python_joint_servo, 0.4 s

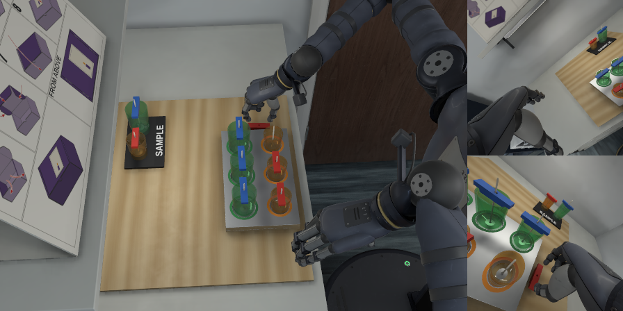R joints 50 89 -65 128 47 -55 60, 445 -372 55, 0 0 -100, 99 -11 0, 26, tips 15 19 125, 15 76 126, 7 44 74, -10 41 66, -22 39 59. L joints 116 49 -70 129 -87 100 -104, 395 143 344, 0 0 -100, -100 9 0, 96, tips 15 12 123, 21 -106 124, 4 -106 125, -13 -107 122, -28 -104 102. Torso joints 686. Camera 595 517 1140, -5 -58 -81, -100 10 0
right.servo_j([0.866, 1.554, -1.141, 2.233, 0.827, -0.958, 1.044])
right.gripper.move(0.026)
right.move_thumb(0.015, 0.019, 0.125)
right.move_index(0.015, 0.076, 0.126)
right.move_middle(0.007, 0.044, 0.074)
right.move_ring(-0.010, 0.041, 0.066)
right.move_little(-0.022, 0.039, 0.059)
left.servo_j([2.030, 0.848, -1.229, 2.248, -1.526, 1.752, -1.823])
left.gripper.move(0.096)
left.move_thumb(0.015, 0.012, 0.123)
left.move_index(0.021, -0.106, 0.124)
left.move_middle(0.004, -0.106, 0.125)
left.move_ring(-0.013, -0.107, 0.122)
left.move_little(-0.028, -0.104, 0.102)
torso.move(0.686)

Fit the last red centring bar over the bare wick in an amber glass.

right.servo_j([0.829, 1.532, -1.167, 2.215, 0.751, -0.938, 1.090])
right.gripper.move(0.052)
right.move_thumb(0.015, 0.001, 0.125)
right.move_index(0.015, 0.092, 0.126)
right.move_ring(-0.010, 0.041, 0.065)
right.move_little(-0.022, 0.040, 0.059)
